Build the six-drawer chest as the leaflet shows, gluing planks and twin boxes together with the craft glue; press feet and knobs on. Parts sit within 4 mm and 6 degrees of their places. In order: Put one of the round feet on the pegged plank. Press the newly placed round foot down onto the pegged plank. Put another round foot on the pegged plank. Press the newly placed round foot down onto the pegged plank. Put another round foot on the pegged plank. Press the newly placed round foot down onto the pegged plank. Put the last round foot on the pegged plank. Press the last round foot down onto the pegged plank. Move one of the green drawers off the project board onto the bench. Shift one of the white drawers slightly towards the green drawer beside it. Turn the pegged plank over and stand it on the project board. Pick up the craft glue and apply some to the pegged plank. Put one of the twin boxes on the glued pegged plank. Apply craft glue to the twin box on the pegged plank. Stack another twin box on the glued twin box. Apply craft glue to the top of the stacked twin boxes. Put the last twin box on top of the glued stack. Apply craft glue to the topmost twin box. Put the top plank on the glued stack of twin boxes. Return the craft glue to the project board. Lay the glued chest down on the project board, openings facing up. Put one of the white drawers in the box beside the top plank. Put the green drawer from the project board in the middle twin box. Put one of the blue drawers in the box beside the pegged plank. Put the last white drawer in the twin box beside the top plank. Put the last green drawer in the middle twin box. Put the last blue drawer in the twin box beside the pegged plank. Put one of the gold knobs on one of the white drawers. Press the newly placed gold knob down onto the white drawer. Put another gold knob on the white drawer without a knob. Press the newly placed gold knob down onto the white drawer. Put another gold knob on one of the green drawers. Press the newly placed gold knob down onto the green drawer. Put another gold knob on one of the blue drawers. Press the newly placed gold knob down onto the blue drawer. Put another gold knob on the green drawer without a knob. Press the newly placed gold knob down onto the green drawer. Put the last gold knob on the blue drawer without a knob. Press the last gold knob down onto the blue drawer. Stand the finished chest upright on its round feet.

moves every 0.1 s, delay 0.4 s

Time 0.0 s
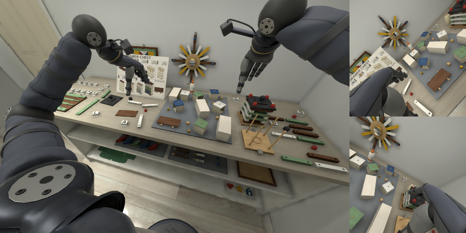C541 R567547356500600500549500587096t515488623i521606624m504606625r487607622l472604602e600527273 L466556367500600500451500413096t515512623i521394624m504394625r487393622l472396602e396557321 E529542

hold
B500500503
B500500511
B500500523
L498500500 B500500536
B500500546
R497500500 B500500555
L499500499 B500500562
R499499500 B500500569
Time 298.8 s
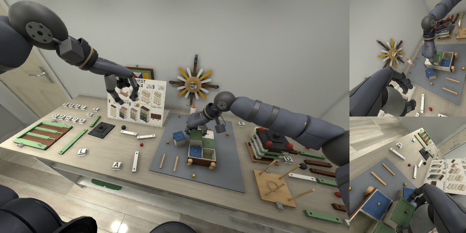C541 R530609346516598511403513519037t515510625i515580625m506545563r490542556l478542551e608558290 L464552338500600500425500434023t515473624i524434626m507434625r490460566l479460559e378528286 E513542

R504504502497500505500
R505504503497500505500
R504504503497500505500
R504504502496500505500
R504504502497500505500
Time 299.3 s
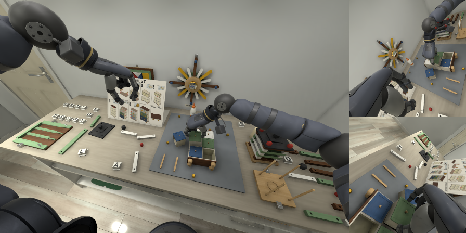C541 R529611346511599507402510518037t515510624i515580625m506545563r490542556l478542551e608561290 L464552338500600500425500434023t515473624i524434626m507434625r490460566l479460559e378528286 E513542

R504504502497500504500
R503505502
R501506500499500501500
R500506500
R500505500
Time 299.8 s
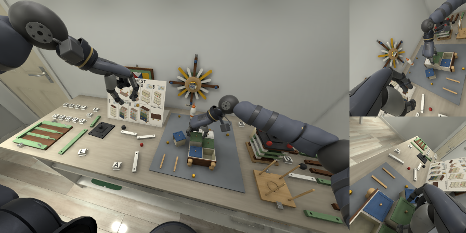C541 R531613347502600501402502518037t515510624i515580625m506545563r490542556l478542551e610565288 L464552338500600500425500434023t515473624i524434626m507434625r490460566l479460559e378528286 E513542

R500505500
R500506499
R500506499
R500506500
R500506500
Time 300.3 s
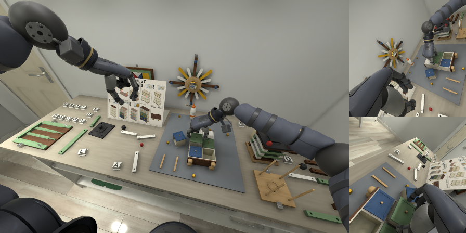C541 R531616347500600499402500518037t515510624i515580625m506545563r490542556l478542551e609568288 L464552338500600500425500434023t515473624i524434626m507434625r490460566l479460559e378528286 E513542

R500505500
R500505500
R500505500
R500504500
Rt500512499i502488499r500501500
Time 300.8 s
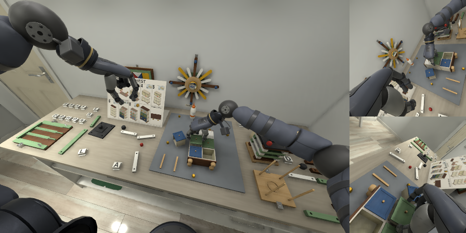C541 R531620347500600499402500518037t515510624i515580625m506545563r490542556l478542551e609570288 L464552338500600500425500434023t515473624i524434626m507434625r490460566l479460559e378528286 E513542

Rt500506500i501494500
Rt500499500i500501500r500499500
Rt500498500i499502500r500499500
Rt500497500i499503500
Rt500496500i500503500
